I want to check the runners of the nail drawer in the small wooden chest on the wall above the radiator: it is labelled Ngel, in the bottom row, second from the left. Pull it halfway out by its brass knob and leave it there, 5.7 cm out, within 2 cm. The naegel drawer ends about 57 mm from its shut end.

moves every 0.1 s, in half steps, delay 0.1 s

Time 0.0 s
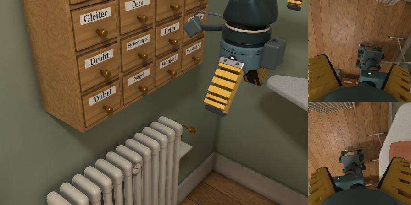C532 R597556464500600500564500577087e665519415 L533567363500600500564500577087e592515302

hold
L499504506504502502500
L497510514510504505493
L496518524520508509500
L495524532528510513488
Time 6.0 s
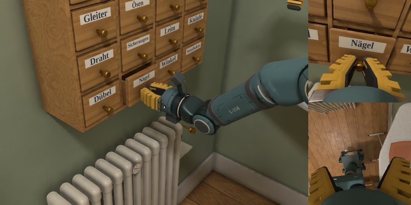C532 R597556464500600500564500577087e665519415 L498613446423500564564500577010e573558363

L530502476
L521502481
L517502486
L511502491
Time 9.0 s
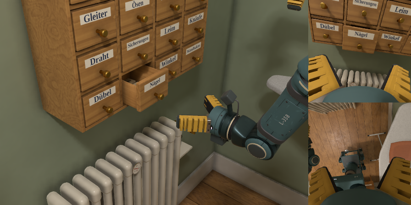C532 R597556464500600500564500577087e665519415 L525613425423500564564500577087e579541354

hold
hold
hold
hold
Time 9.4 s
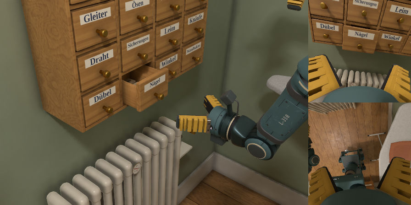C532 R597556464500600500564500577087e665519415 L524614425423500564564500577087e579541354

hold
hold
hold
hold
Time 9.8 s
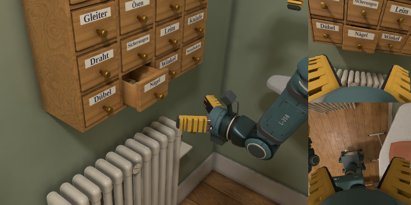C532 R597556464500600500564500577087e665519415 L524614425423500564564500577087e579541354

done
